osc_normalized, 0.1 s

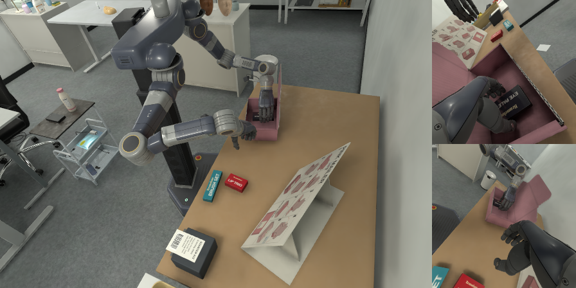R 343 -291 952, 0 0 -100, 34 94 0, 43, tips 15 17 124, 21 76 125, 4 76 125, -13 77 122, -27 78 110. L 414 46 801, 0 0 -100, 0 100 0, 68, tips 15 -5 125, 20 -88 125, 4 -88 125, -12 -88 121, -27 -90 109. Base. Camera 464 -986 1694, -21 66 -72, 98 17 -13

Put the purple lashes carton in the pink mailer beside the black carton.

[0.017, -0.073, 0.114, 0.011, -0.024, 0.000, -0.16, -0.001, -0.055, 0.000, 0.000, 0.056, 0.000, 0.000, 0.056, 0.000, 0.000, 0.055, 0.000, -0.006, 0.055, 0.000, -0.002, 0.000, 0.116, 0.000, 0.000, 0.000, -0.41, 0.000, 0.000, 0.000, 0.000, 0.000, 0.000, 0.000, 0.000, 0.000, 0.000, 0.000, 0.000, 0.000, 0.000, 0.000, 0.000, 0.000, 0.000]
